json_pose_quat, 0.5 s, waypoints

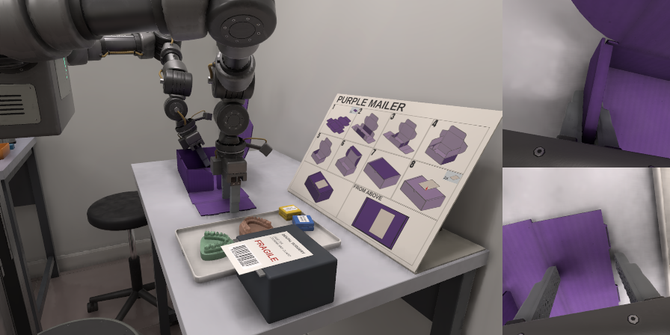R 468 -204 20, 0 8 -100, -8 -99 -8, 66. L 507 141 22, 44 -4 -90, -8 -100 1, 9. Base. Camera 221 -893 330, 39 87 -29, 92 -40 0
{"right": {"position": [0.468, -0.204, 0.020], "rotation": [0.040, -0.998, 0.040, 0.000], "gripper": 0.066}, "left": {"position": [0.507, 0.141, 0.022], "rotation": [0.012, 0.974, -0.037, 0.225], "gripper": 0.009}, "base": [0.000, 0.000, 0.000]}

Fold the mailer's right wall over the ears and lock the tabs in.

{"right": {"position": [0.471, -0.192, 0.012], "rotation": [0.040, -0.998, 0.041, 0.004]}, "left": {"position": [0.507, 0.144, 0.007], "rotation": [0.011, 0.967, -0.037, 0.251]}, "base": [0.000, 0.000, -0.001]}
